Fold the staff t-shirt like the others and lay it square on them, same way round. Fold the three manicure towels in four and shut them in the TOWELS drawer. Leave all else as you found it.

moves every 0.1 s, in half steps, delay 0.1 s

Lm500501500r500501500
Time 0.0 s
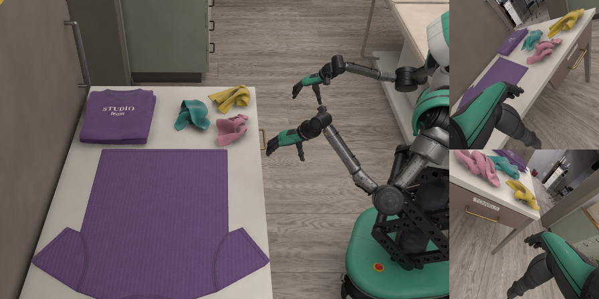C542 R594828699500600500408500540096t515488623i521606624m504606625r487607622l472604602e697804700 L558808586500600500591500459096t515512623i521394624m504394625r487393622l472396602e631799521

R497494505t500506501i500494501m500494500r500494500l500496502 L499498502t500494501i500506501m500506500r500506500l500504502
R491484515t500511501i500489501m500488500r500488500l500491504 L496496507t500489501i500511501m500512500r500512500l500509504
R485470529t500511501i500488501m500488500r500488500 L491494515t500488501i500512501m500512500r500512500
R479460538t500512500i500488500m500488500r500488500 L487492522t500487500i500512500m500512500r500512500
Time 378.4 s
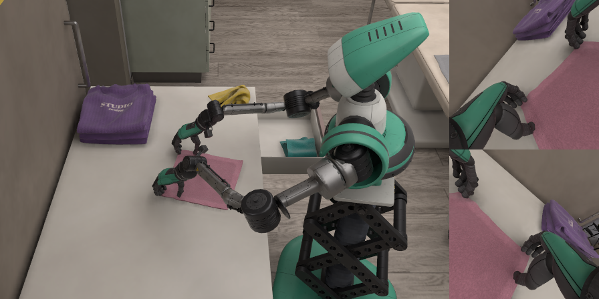C542 R465830615497600500400497506045t515517624i521577625m504577625r487578621l472579609e571792639 L455830561498600501590502457045t515484625i521423625m504423625r487422622l472421609e526766481

R500506500 L500508500
R500506500 L502506500
R500506500 L502506500
R500508502 L500508500t501500499
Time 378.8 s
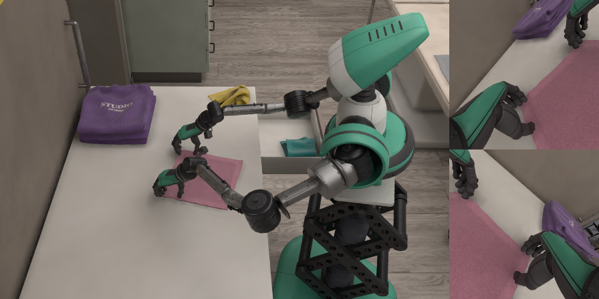C542 R465831615497600500400497506045t515517624i521577625m504577625r487578621l472579609e571792639 L455832561498600501590502457045t515484625i521423625m504423625r487422622l472421609e526767481

hold
L500508500
hold
Rt501500501
Lt501499501
hold
R500508500501500498500 Lm501499500
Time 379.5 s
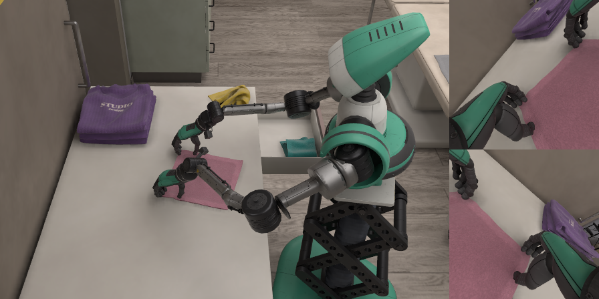C542 R465831615497600500400497506045t515517625i521577625m504577625r487578621l472579609e571792639 L455832561498600501590502457045t515484624i521423625m504423625r487422622l472421609e526767481

R500508500500500494500
R498508500500500492500
hold
hold
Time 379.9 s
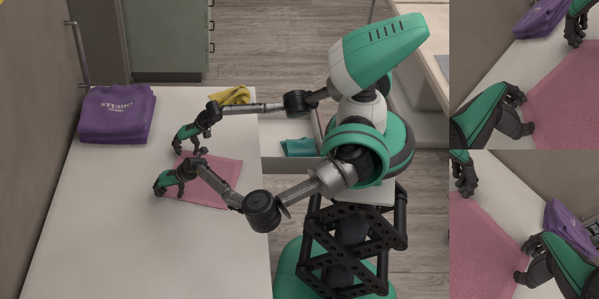C542 R465831615500600500400500506044t515517625i521577625m504577625r487578621l472579609e570791638 L455832561498600501590502457045t515483624i521423625m505423625r487422622l472421609e526767481

R500508500500500498500 Lt502499500i500501500
Rt501499499 Lm499500501
hold
hold
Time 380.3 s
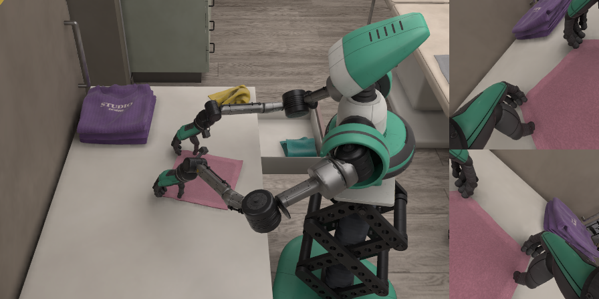C542 R465831615501600500400501506044t515517625i521576625m504577625r487578621l472579609e569790638 L455832561498600501590502457045t515483624i521423625m504423625r487422622l472421609e526767481

Ri500501501
hold
Rt500502500i500498500m500498500r500497500l500497500 Lt501497500i500503500m500504500r500503500l500503500
R504508501t500504501i500494500m500496501r500495500l500494500 L502508500t501495500i500505500m500506500r500505500l500505500
L503508497t500495500i500505500r500505500l500505500
R506508500t500504500i500495500m500495500r500495500l500494500 L503508497t500495500i500505500m500506500r500505500l500505500
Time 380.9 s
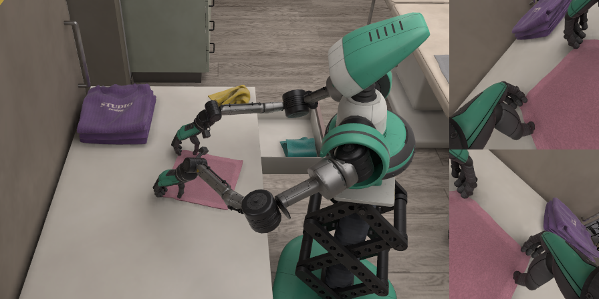C542 R465831615501600500400501506042t515518624i521575626m504575625r487575621l472576609e570791638 L455832561498600501590502457042t515483624i521426625m504426626r487425622l472423609e526767481

R506510500t500505500i500494500m500494500r500495500l500495500 L503508497t500495500i500505500m500506500r500505500l500505500
R506510500t500505500i500494500m500494500r500495500l500495500 L503508497i500505500m500506500r500505500l500505500
R506510500t500505500i500494500m500495500r500495500l501495500 L505508497t501495500i500505500m500506500r500505500l500505500
R506510500t500505500i500493500m500495500r500495500l501495500 Lt501494500i500505500m500506500r500505500l500505500
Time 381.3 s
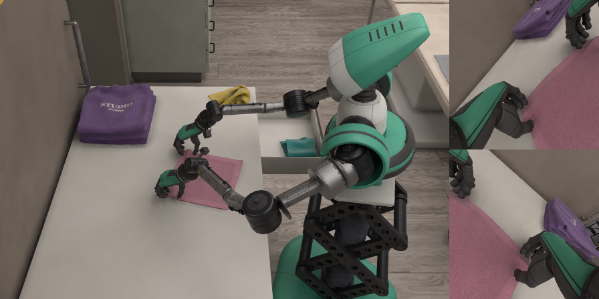C542 R466831615501600500400501506031t515522625i521568626m504568625r487569621l472569609e570791639 L456832561498600501590502457032t514479625i521431625m504433626r487431622l472430609e526767480

R506510500t500506500i500493500m500495500r500495500l500495500 L503508495t501494500i500506500m500506500r500505500l500505500
R507510502t500506500i500493500m500495500r500495500l500495500 L505510495t501494500i500506500m500506500r500505500l500505500
R507510502t500506500i500492499m500495500r500495500l500495500 L505508495t501494500i500506500m500506500r500505500l501505500
R507510502t500506500i500492499m500495500r500495500l500495500 Lt500494500i500506500m500506500r500506500l501505500
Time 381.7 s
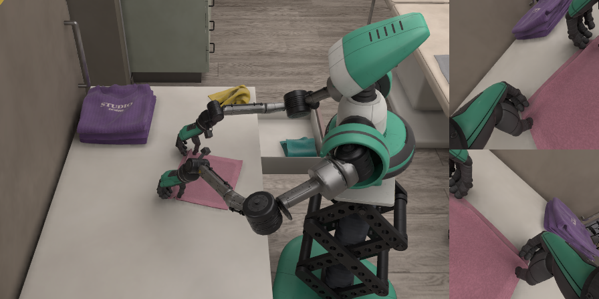C542 R467831615501600500400501506020t515527625i521562626m504562625r487563621l472563609e571792639 L457832560498600501590502457020t515474625i521437626m504440626r487438622l472436609e526767479

R507508502t500507499i500492499m500495500r500495500l500495500 L503510497t500494499i500507499m500506499r500506500l500505500
R507508502t500507499i499493499m500495500r500495500l500495500 L505510495t500493499i500508499m500507499r500506500l500505500
R505510503t500507499i499493499m500495500r500495500l500495500 L505508495t500493499i500507499m500507499r500506500l500505500
R507510502i500493499m500494500r500495500l500495500 L505508495i500506500m500506500r500506500l500505500
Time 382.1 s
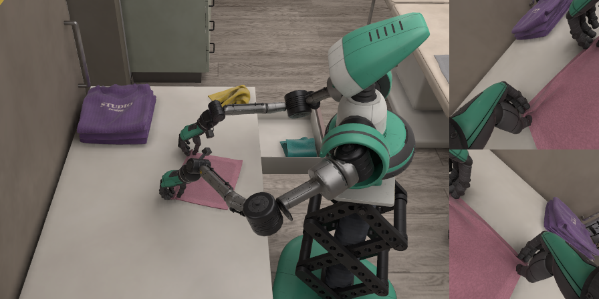C542 R469831615501600500400501506008t515532625i522555626m504557626r487556622l472556609e572792639 L458832560498600501590502457008t515468624i521444626m504446626r487445622l472442609e527767479

R507510502t500507499i500493498m500494499r500495500l500495500 L505510495t500495500i500507499m500506499r500506500l500505500
R507510502t500502499i500497499m500493499r500495500l500496500 L504510493t500498500i500505499m500502499l500506500
R507510502t501511497i499493497m500496498r500495500 L506510492t502481494i499511496m501507497
R507510502t503526490i498484494m501493496 Lt504466485i497519491m501512494
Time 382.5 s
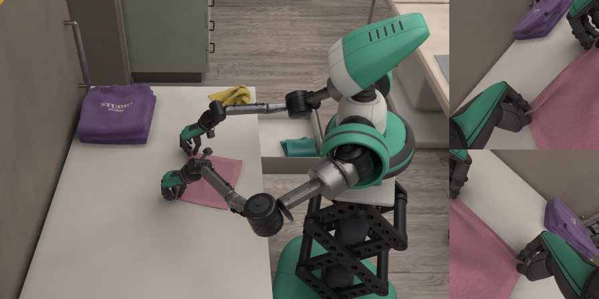C542 R469831615501600500400501506004t515533625i522553626m504553626r487550622l472550609e573793640 L458832560498600501590503457005t515468625i522447626m503449627r487452622l472449609e527767478

Rt505539480i497477489m501490493 Lt506456476i496525487m502515492
Rt506541477i495475487m501488493 Lt506459477
Rt505541477
Ri496475487 Lt506460478
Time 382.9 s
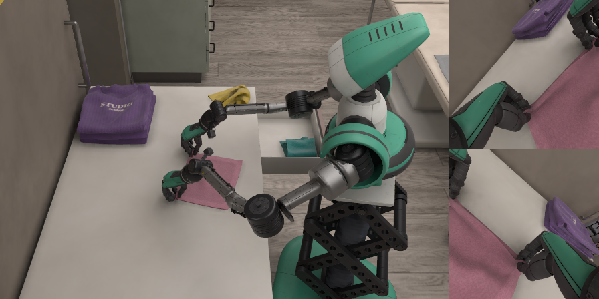C542 R470831615501600500400501506000t515537624i522551626m504552625r487547622l472549609e573793640 L459832560498600501590503457000t515463624i522449626m502451626r487453622l472451609e527767477

hold
Rm501488494
Ri496474487 Li496525487m503514493
hold
hold
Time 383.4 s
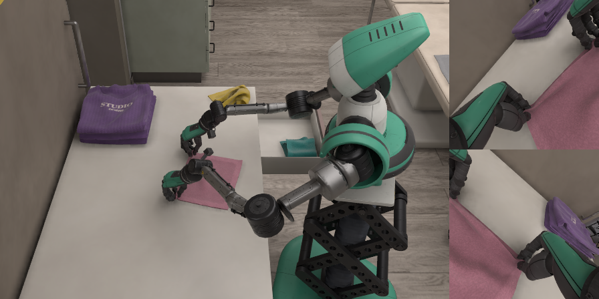C542 R470831615501600500400501506000t515538624i522551626m507551625r487547622l472549609e573793640 L459832560498600501590503457000t515462624i522448626m503450626r487453622l472451609e527767477

Lm501515492
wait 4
Li496526487
hold
hold
Lt505461478
R501506504500500500500 L499508496
R502496501500500502500 L501498496499500502500
R502484501502500508500 L501484498501500504500
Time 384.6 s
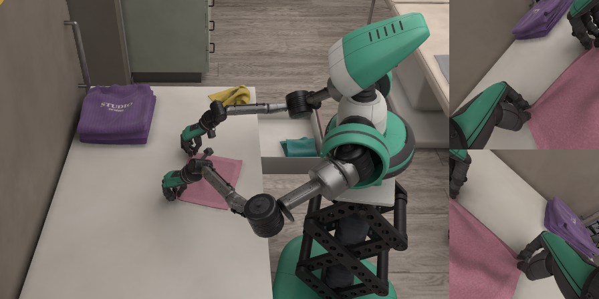C542 R470831615501600500400501506000t515538624i522551626m507551625r487547622l472549609e573793640 L459832560498600501590502457000t516462624i522448626m504450627r487453622l472451609e527767477

R504470501501500512500 L503470497501500506500
R512462499502500516500 L510458498505500511500
R522458496501500518500 L521454495506500515500
R528460495501500520500 L529458491506500517500
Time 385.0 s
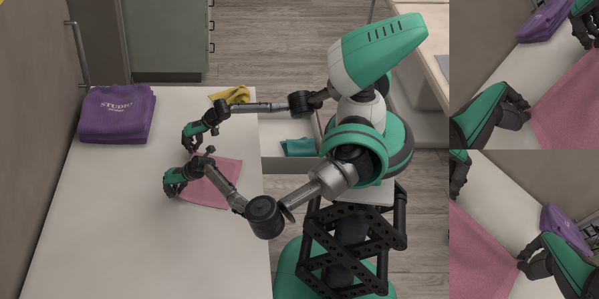C542 R471826614493600500400493506000t515538624i522551626m507551625r487547622l472549609e576795642 L460826559493600503590508457000t516462624i522448626m504449627r487453622l472451609e529766474

R533466493501500520500 L534468487506500517500
R539478492501500520500 L538480486508500516500
R543488491501500520500 L542490487509500518500
R547496490501500520500 L546496486509500520500
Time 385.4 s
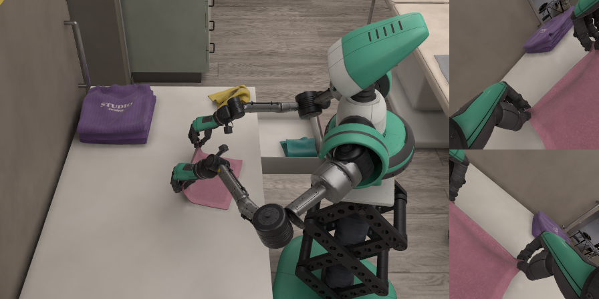C542 R477819613477597501403477506000t515538624i522551626m507551625r487547622l472549609e586799647 L467819557480598509588522458000t516461624i522448626m504449627r487453622l472451609e534765465

R549498490501500520500 L547500484509500520500
R549500490502500522500 L549502483509500518500e534502464
R549504490501502520500 L548504486507500519500e531502469
R547510490501502520500 L544510487507500519500e530506474
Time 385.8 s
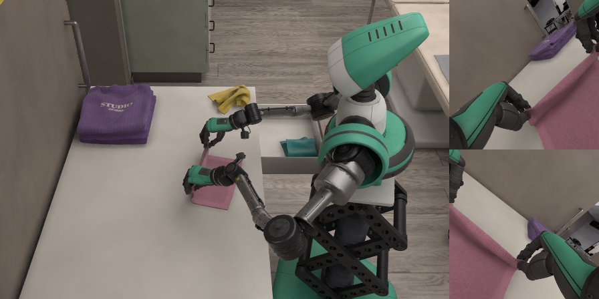C542 R487818610462593502408462505000t515538624i522552626m507551625r487547622l472549609e599803649 L476818555466593516584537460000t516461624i522448626m504449627r487453622l472451609e541767457

R543518491503500520500 L542518487509500518500
R539522490502500516500e556508502 L538524488508500515500
R529522493501500512500 L530524488505500511500
R519516495500500508500 L519518493502500508500
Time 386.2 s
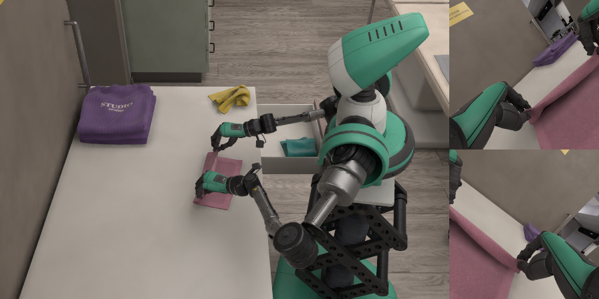C542 R496820608450586503414450506000t515538624i522552626m507552625r487547622l472549609e612806649 L485820553454586521578550463000t516461624i522448626m504449627r487453622l472451609e547769453

R510510499501500504500 L507510496501500504500
hold
hold
hold
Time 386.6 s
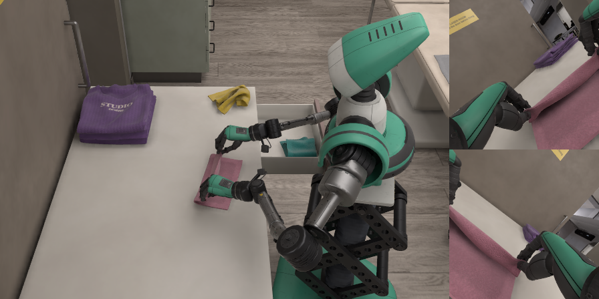C542 R498822607446584504416446505000t515538624i522552626m508552625r487547622l472549609e616807649 L487822552451584523576554464000t516461624i522448626m504449627r487453622l472451609e549770452

R504504499 L504506499
R508508498 L508510498
R511510495 L510512498
R511510495500498502500 L510512498500502500500
R511510495 L510510498
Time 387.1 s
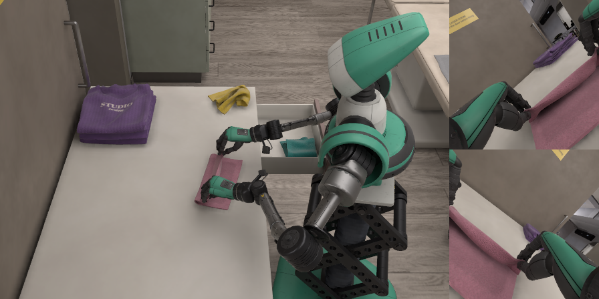C542 R500824606446584504416446505000t515538624i522552626m508552625r487547622l472549609e617807648 L489824552451584523576554464000t516461624i522448626m504449628r487453622l472451609e550770452

R511508495 L510510498
R507504496
hold
R500500500 L500500500
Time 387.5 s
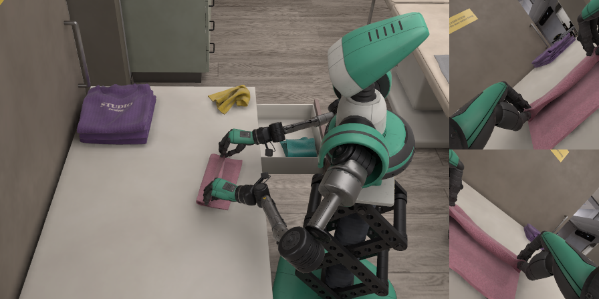C542 R502825605446584504416445505000t515538624i522552626m508552625r487547622l472549609e620807648 L490826551451584523576554464000t516461624i522448626m504449628r487453622l472451609e551771452

hold
hold
hold
L502498500
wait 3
R498496500499500496500t505535481i496478489m497490494r500503500l500502500 L499494502497500497500t504466482i497523489m501513492r500498500l499497500
R496492499498500490500t502515493i498495497m497502498r500508500l498510501 L497490503496500493500t502486493i499503498m499497497r500492500l498489501
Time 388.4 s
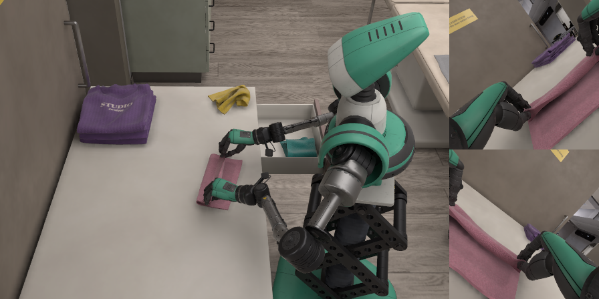C542 R502825605446584503416446505000t515538624i522552626m508552625r487547622l472549609e620807648 L491826551451584523576554464000t516461624i522448626m504449628r487453622l472451609e551771451

R492488500498500486500t500491500i499515500m498514500r498525502l499521501 L493488506495500489500t500510500i499486500m501485499r498474502l499477501
R490486501499500482500t500481501i499520500m500518500r499524500l500522500 L491486506494500483500t500520501i500481500m502481500r499478501l501477500
R489488499499502480500t500477501i499520499m500517500r501517499 L489488507491498482500t499524502i499480499m502484499r501487499
R489490499499502480500t500486501m500512500r502507499l501509499 L491490506491498482500t500515501i500488499m501488499r501493498l502492499
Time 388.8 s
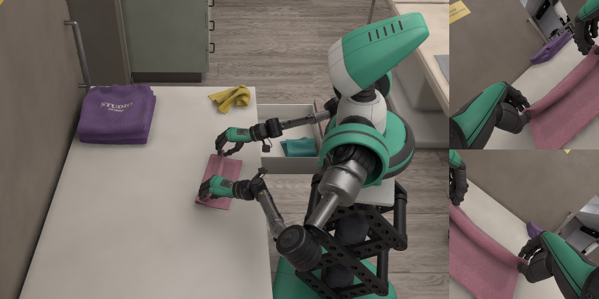C542 R500824605454589503411454505017t515532624i521564626m504564625r486568623l471568610e614806649 L489824552458589520580546462017t515468623i521436626m503437626r486432624l471431610e549769452

R489494499499500480500t500496500i500504499m500505500l501504499 L491494504491500482500t500504500i500496499m501494499
R490496501497498480500 L491496504491500482500m500497500
R490498501496500478500 L491498506491500482500i500501500
R490498501498500478500 L491498506493500481500
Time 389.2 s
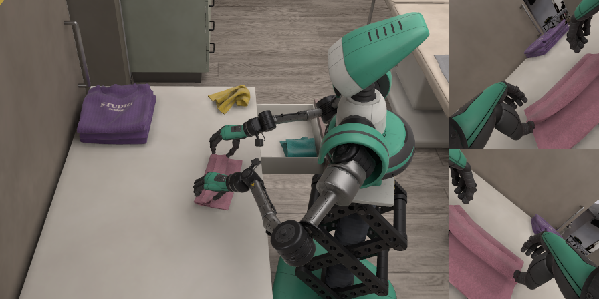C542 R499823605468595502405468506041t515519624i521575625m504575625r488574622l472576609e606805649 L488823553471595513586532459041t515482624i521425625m504426625r487425622l473423609e545767455

R492500500499500480500 L493500504493500481500
R492502500499500480500 L493502504491500482500
R492504500499500480500 L493504504491500482500
R492506500499500480500 L493506504491500482500e478490518
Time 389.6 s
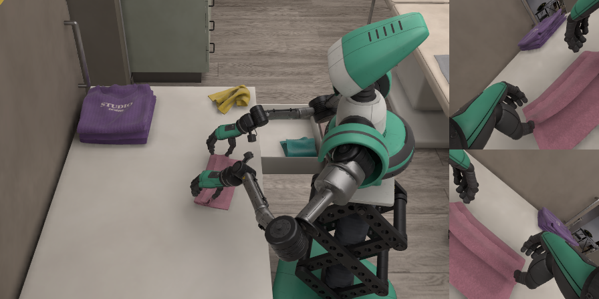C542 R498823605484599501402484506040t515519624i521575625m504575625r488574622l472577609e598804647 L487824554484599507589517458041t515481624i521425625m504425625r487425622l473423609e541767458

R492506500500500484500 L495506503494500485500
R494506501499500488500 L494504501495500489500
L498504500
hold
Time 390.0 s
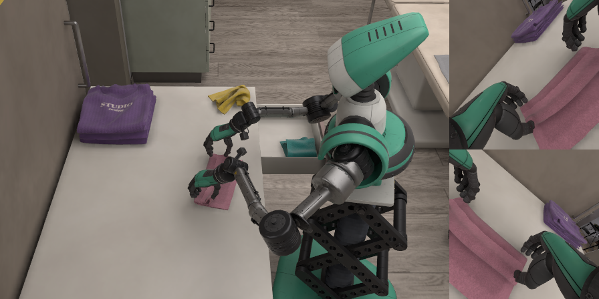C542 R496825605496600500400496506040t515519624i521575625m504575625r488574622l472577609e592803645 L486825554496600502590505457041t515481624i521425625m504425625r487425622l473423609e537765461

hold
hold
R500502498501500496500 L500502500497500495500
R499506496501500487500 L498506500495500489500
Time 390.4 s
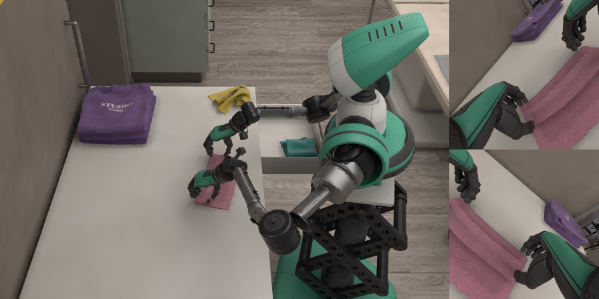C542 R496825605496600500400496506040t515519624i521575625m504575625r488574622l472577609e592803645 L486825554496600502590504457041t515481624i521425625m504425625r487425622l473423609e537765462

R499510496499500482500 L499510502494500483500
R499512496498498478500 L501510504491500480500
R501508496499498480500 L505508503491500480500
R507504496499500482500 L509504502492500484500
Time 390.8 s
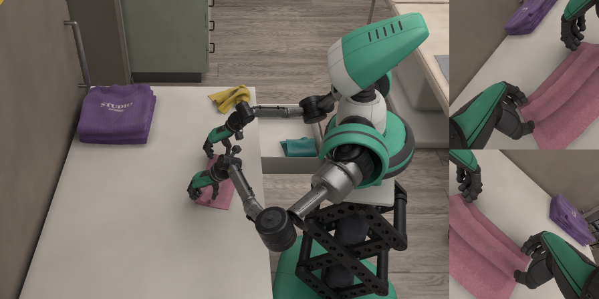C542 R497827605509600499401509506040t515519624i521575625m504575625r488574622l472577609e587802643 L486827554508600496590491457041t515481624i521425625m504425625r487425622l473423609e534765465

R515500494500500485500 L516500498495500487500
R521498495499500490500 L523496494496500491500
R529498493500500492500e503498505 L529496491496500493500
R533498492500500492500 L533498492496500493500
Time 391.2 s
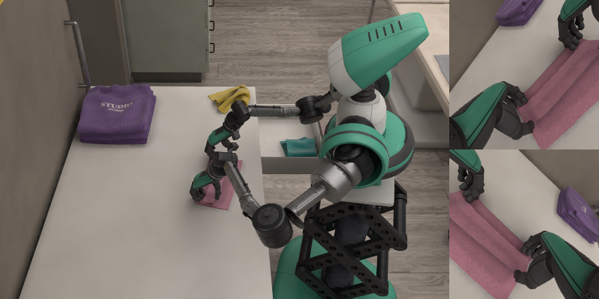C542 R500827604519598499402519506040t515519624i521575625m504575625r488574622l472577609e585801642 L490828553518598491589480458041t515481624i521425625m504425625r487425622l473423609e533765467

R533498492500500492500 L535500491496500493500
R531498492500500492500 L533500492496500493500
R530498490499500494500 L531498492497500495500
R530498490499500494500 L531498492499500494500
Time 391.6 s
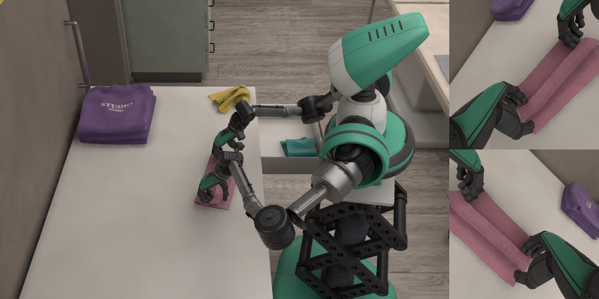C542 R507827602525597499403525506040t515519624i521575625m504575625r488574622l472577609e587801643 L497828551523597489587475458041t515481624i521425625m504425625r487425622l473423609e534765465

R529498493 L531498492
R529498493501500496500 L531498492499500496500
R529498493501500496500 L529498493497500497500
R527498493499500496500 L527498493497500495500
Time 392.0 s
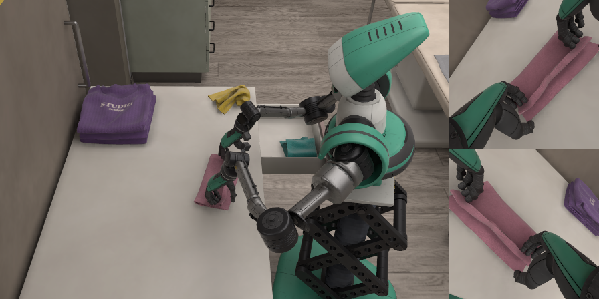C542 R513827600528596499404528506040t515519624i521575625m504575625r488574622l472577609e589803643 L504827550525596488587472459041t515481624i521425625m504425625r487425622l473423609e536764463

R525496492499500496500 L525496494
R523494494 L523492494
R519484495 L521484495
R517478496 L519478495
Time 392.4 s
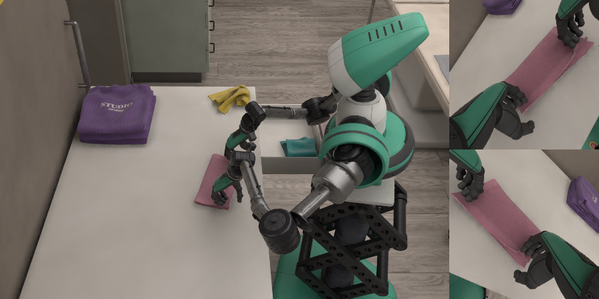C542 R519826598530595499405530506040t515519624i521575625m504575625r488574622l472577609e591804643 L509826548528595487586469459041t515481624i521425625m504425625r487425622l473423609e537764461

R514478497 L514478497
R510482498 L508482498
R504488499 L504490501
L502496500e496492501
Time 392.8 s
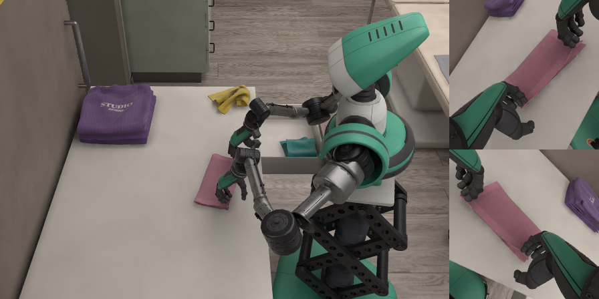C542 R522822598530595499405530506040t515519624i521575625m504575625r488574622l472577609e592804643 L512822547527595487586469459041t515481624i521425625m504425625r487425622l473423609e538762459

hold
hold
R497496497500494502500t500497500i500503500m500503500r500503500l500503500 L497498495500504500500
R495492495499486504500t500495500i500505500m500505500r500505500l500505500 L493494487502506501500
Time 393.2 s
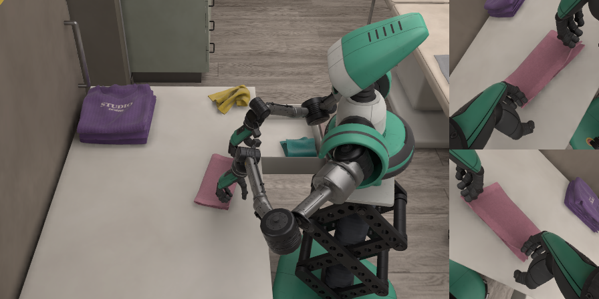C542 R522821598530595499405530506040t515519624i521575625m504575625r488574622l472577609e591804643 L512822547528595486586469459041t515481624i521425625m504425625r487425622l473423609e537761459

R490488492498476507500 L489490480503510505500
R485486491498470509500 L485486475504514507500
R483486490498468509500 L483484473504516507500
R482488488496468509500 L481484474506514507500
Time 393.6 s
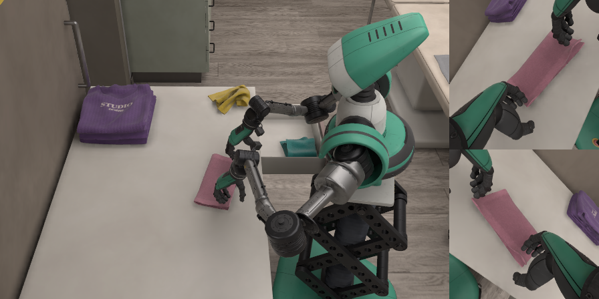C542 R520819596526597502404526490050t515515624i521579625m504579625r488579622l472581609e590802645 L510820543524596486584473452041t515481624i521425625m504425625r487425622l473423609e541759455

R482490488496468509500 L481484474506514507500
R484492487499468511500 L480482472504516507500
R484494487499468511500 L478480472504516507500
R484496486496466509500 L477480473505514505500
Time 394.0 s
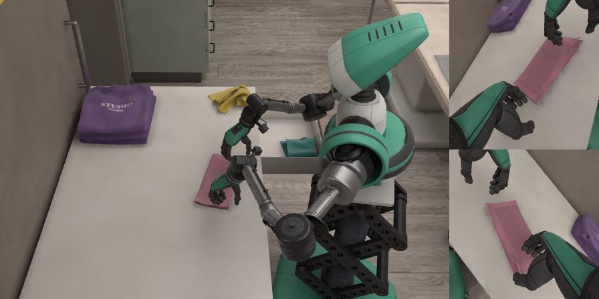C542 R516817594518598506408519467050t515514624i521579625m504580625r488579622l472581609e588801646 L506817538517598487579479442041t515481624i521425625m504425625r487425622l473423609e546755449

R483500484496466507500 L475480473505518505500
R481502484495468505500 L475480473506522507500
R481502482495466505500 L475480473508524506500
R483504482495466505500 L475480473507526504500
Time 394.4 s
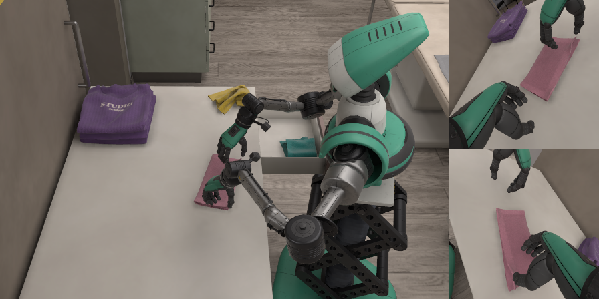C542 R512817590511599507418514444050t515514624i521579625m504580625r488579622l472581609e586799647 L500813532512599489571484431041t515481624i521425625m504425625r487425622l473423609e551752445

R483508482495466503500 L472478472507526504500
R480512480495466503500 L470476473507526504500
R480514478495466503500 L468476473507526504500
R482516478495468503500 L466476474507526504500
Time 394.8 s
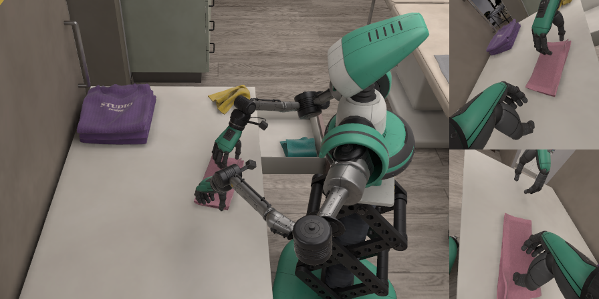C542 R507818586507600506435509425050t515514624i521579625m504580625r488579622l472581609e583798645 L494808527507600493557491418041t515481624i521425625m504425625r487425622l473423609e554749443

R482516478495468505500 L466474474508526506500
R481518476495466505500 L465472476508526506500
R479522474495466503500 L464474474507524504500
R481524474495468503500 L463474476507524504500
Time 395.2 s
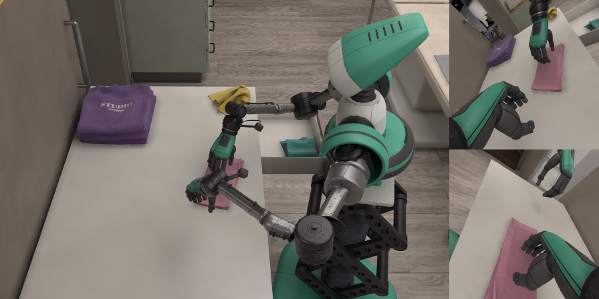C542 R503822582503600503455504411050t515514624i521579625m504580625r488579622l472581609e578796642 L486803521502600498540497409041t515481624i521425625m504425625r487425622l473423609e555748443

R484520479497474503500 L470478479505520505500
R490514486497480503500 L478482485505516503500
R496506493 L490490492
R498502499
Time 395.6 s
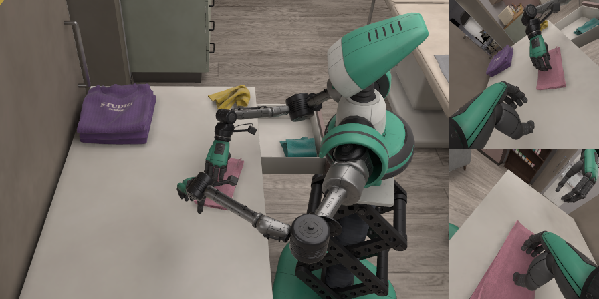C542 R499826577501600500474501404050t515514624i521579625m504580625r488579622l472581609e574795638 L480798517500600503526503404041t515481624i521425625m504425625r487425622l473423609e552749444

R500500500
hold
hold
R500502502
R499504502
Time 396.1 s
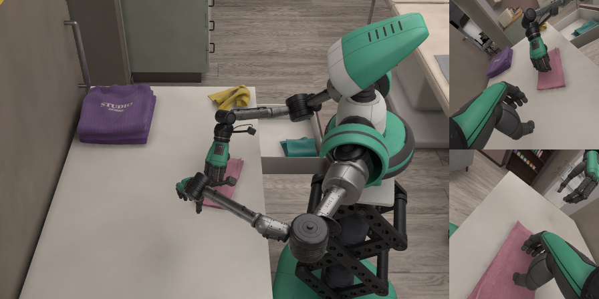C542 R499827577500600500475500403050t515514624i521579625m504580625r488579622l472581609e574795638 L479798517500600503525503403041t515481624i521425625m504425625r487425622l473423609e552749444

R499506502
R500506500
R502506500
R500506500
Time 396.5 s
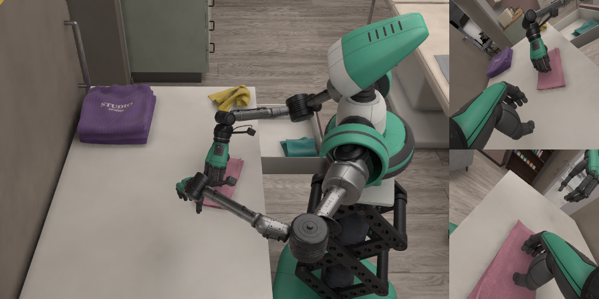C542 R499828577500600500474500403050t515514624i521579625m504580625r488579622l472581609e574795638 L479798517500600503525503403041t515481624i521425625m504425625r487425622l473423609e552749444

R500506502
R500506500
R500504500
R500504500
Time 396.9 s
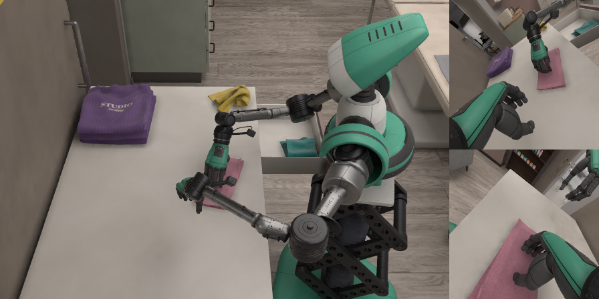C542 R499830577500600500474500403050t515514624i521579625m504580625r488579622l472581609e574796637 L479798517500600503525503403041t515481624i521425625m504425625r487425622l473423609e552749444

R502506500
R502506500
hold
hold
